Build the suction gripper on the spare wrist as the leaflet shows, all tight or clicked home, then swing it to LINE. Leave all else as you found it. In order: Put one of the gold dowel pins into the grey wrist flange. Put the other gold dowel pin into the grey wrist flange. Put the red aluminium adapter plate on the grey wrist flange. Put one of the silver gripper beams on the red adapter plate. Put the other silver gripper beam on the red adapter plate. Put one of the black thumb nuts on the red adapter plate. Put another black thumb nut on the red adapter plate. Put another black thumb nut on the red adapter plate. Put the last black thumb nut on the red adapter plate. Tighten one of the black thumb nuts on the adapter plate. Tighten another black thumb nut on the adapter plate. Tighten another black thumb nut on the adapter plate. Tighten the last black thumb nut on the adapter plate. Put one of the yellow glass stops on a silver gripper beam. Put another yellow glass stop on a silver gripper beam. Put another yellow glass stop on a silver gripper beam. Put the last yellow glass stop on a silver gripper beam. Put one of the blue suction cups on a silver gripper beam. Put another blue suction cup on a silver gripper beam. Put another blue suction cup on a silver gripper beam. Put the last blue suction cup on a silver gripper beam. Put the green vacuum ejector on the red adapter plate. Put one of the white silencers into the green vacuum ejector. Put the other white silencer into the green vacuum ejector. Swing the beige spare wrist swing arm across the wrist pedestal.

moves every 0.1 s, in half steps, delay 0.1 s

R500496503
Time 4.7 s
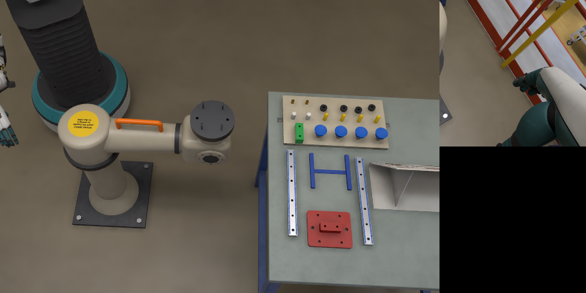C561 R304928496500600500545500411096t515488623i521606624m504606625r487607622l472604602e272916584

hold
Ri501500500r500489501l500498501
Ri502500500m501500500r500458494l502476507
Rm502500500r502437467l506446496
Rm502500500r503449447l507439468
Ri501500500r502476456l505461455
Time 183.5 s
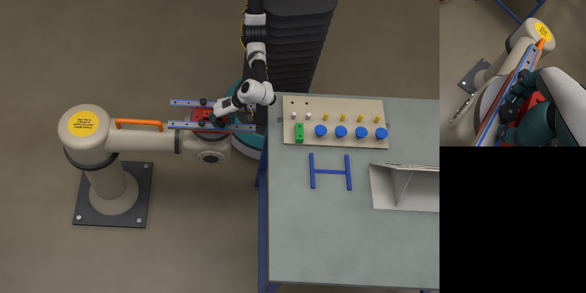C561 R521903494501600500403501475033t516523625i524571625m506570625r490543556l478541551e550870580

R501496502498386501500t499500500r500498507l501499504
R501498502500384500500l501499506
R501496502500384500500r500500503
R501496502500384500500r500500502l500500504
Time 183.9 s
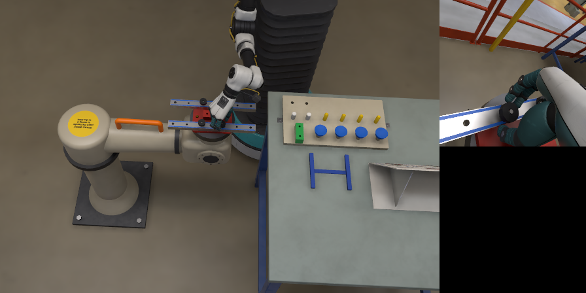C561 R520903494499600501449500414033t515523625i524571625m506571625r490541563l479539558e537874593

R501496502499386498500r500500502
R501496502499386498500
R501496502500390497500
R500496500500392497500r500499501
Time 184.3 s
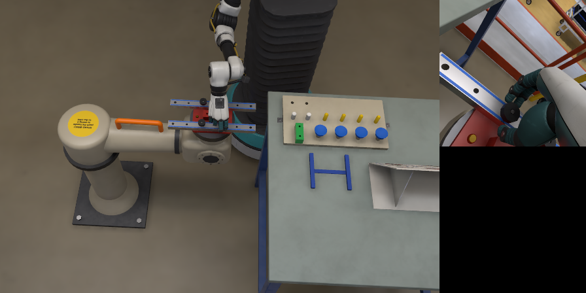C561 R520904495498600500524501403033t515523625i524571625m506571625r490541565l478539560e517869596

R500496500500396497500
R500494500500398497500
R500494500500396497500
R500494497502392499500
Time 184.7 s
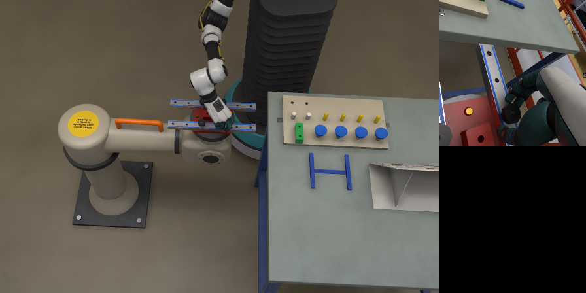C561 R520904494499600499582501443033t515523625i524571625m506571625r490540566l478539560e511860584

R502494499502396499500
R503494500502408499500
R503494503502416499500
R503494503502432499500t500505500i500495500m500495500
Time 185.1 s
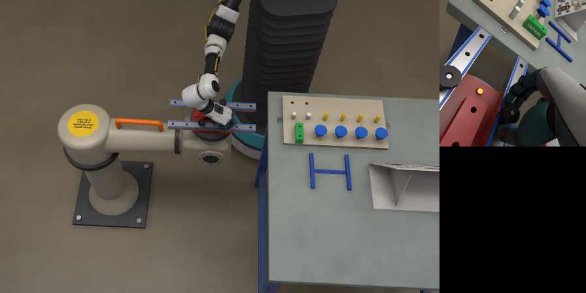C561 R520904494500600499600500505033t515523625i524571625m506571625r490540566l478539560e520849565

R505492503503454500500
R504492505501480502500t500502500i500499500m500499500
R501494504501500502500t500508498i499497499m500497499r500501499l501500499
R501496504500524500500t501512497i499496499m500496498r500500497l501500497
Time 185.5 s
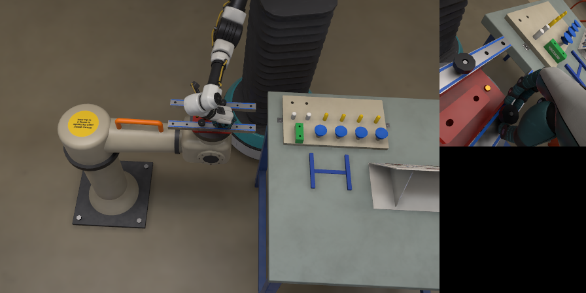C561 R520903494500600500597500524026t515526625i524567625m506568625r490540566l479539559e525843557

R501496504500550500500t501513497i499495499m500495499
R502496506500568500500t501513497i500495499m500494498r500500497
R502496506500582500500r500500497l500500498
R504496505500598500500t502511497r500500497l501500498
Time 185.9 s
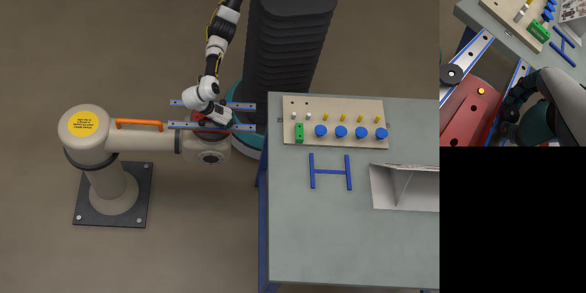C561 R520904494499600500598501482023t514529624i524566625m507567625r490540562l479539556e516854571

R504496505499606498500t503508498i499497499m499495499r500500497l501501498
R504496505499608498500t503506499m499496499r500500497l500501498
R504496505499608498500t503505499i499498500m500497499r500501498l500500498
R503496503498608501500t503504499l500501498
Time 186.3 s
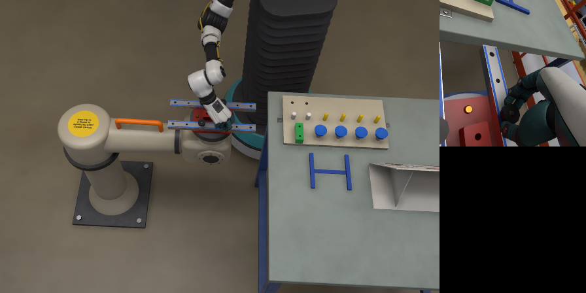C561 R520903494500600501562500421023t514529624i523566625m506568625r491540559l479540553e511863590

R503496503498606501500r499502499l500501499
R503498503498608501500
R503498503498610501500t502503500r499501501l500500501
R501498502500614500500m499494498r500500501
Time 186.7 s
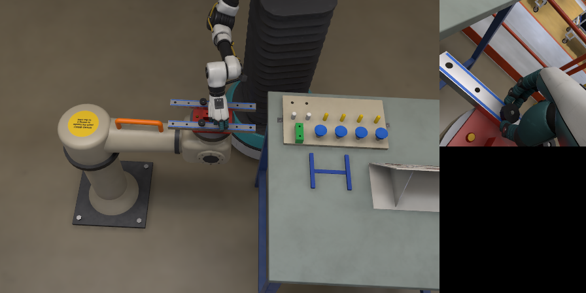C561 R521903494501600500494500400024t515529624i524567626m507569626r490542558l479541553e524872597

R501498502501618502500t502503499
R501498502501618502500t501503499m500495499
R503498503503618503500t500502499i500498499m500497499
R503498503503618503500t499503499i499496499m500496499r500500501
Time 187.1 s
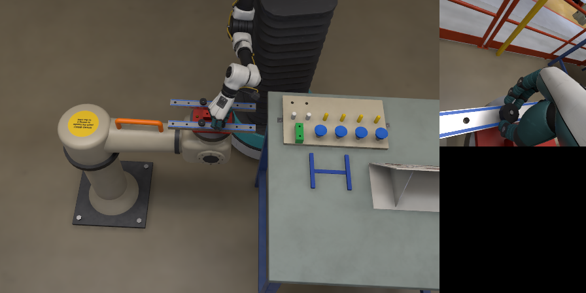C561 R521903494502600499424501435024t517529624i524567626m506568625r490542559l478541553e543874589

R503498503503616503500t499504499
R503496503501618502500t499506499i499495499m500495499r500500499
R503496503501616502500t500508499r500501498l500500499
R503496503501616502500l500501498
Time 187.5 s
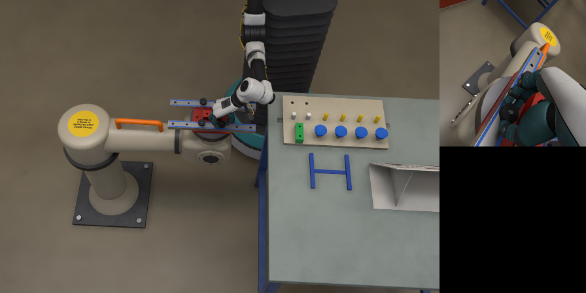C561 R521904494501600499400501509023t516529624i524566625m506567625r490542559l478541553e552865572

R501496504501610502500t499505499i499497499m500497499r500501498
R501496504501578502500t499503499m500498499r500500499
Rt499502499i499498499r500500501l501499501
R502496506500508500500i500499500m500499500r500499502l501499502
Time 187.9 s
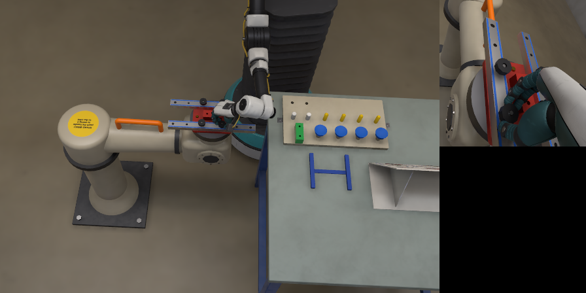C561 R520904494499600500419500559024t516528624i524566625m506567625r490542557l478542552e553852559

Rm500498499r500499503l501499503
Rt499506498i499497499
Rt499504499i499498499r499500500l500500501
R501496502500494500500t499501500i500499500m500501501r500500499l500500499
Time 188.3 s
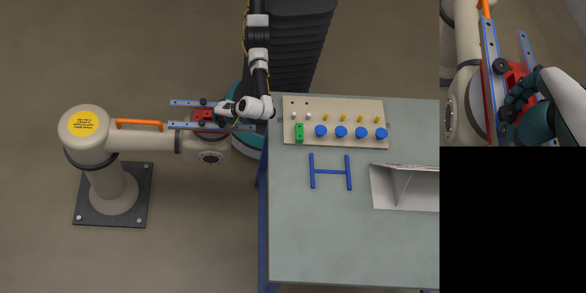C561 R521904494499600500420500560024t517527624i524567625m506565624r490541560l479541555e553852559

R503496503500476500500t500498500i500502500m500503501
R503498503499436498500t500496500i500504500m500505500
R503498503499404498500m500504500
R501496504500386500500
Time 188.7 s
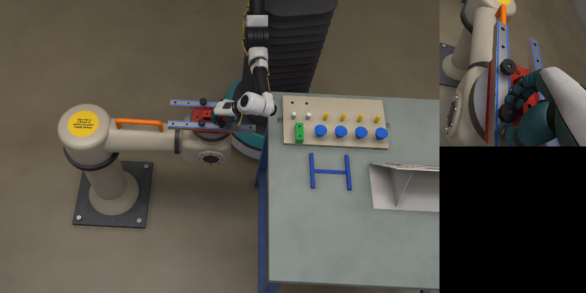C561 R521904494501600500404501527031t517524624i524570625m506570625r490541559l479541553e553861568

R500494503498384501500t499499500r500500502l500500502
R500496503498384501500t499499500r500499504l500500503
R501496502498386501500r500499504l500500503
R501496502498386501500r500499504
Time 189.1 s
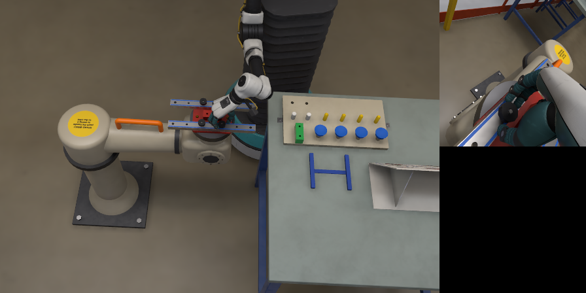C561 R521904494500600501413501450033t516523624i524571625m506570625r490540563l478540556e547872585

R501496502498386501500t499500500l500500502
R500496503499384498500r500500502
R501496502499384498500
R501496502499384498500l500499501
